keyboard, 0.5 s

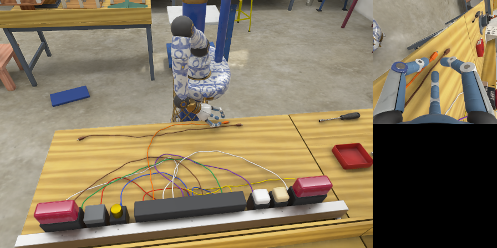R 195 922 941, 80 59 13, 44 -42 -80, 28, tips 0 -22 147, 19 11 147, -19 11 146. Base. Camera 962, 2 72 70, 100 -2 0

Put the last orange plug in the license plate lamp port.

> d32 f24 w7 q1 x16 thumb 0 7 -1 index -7 -4 -1 middle 7 -4 -1
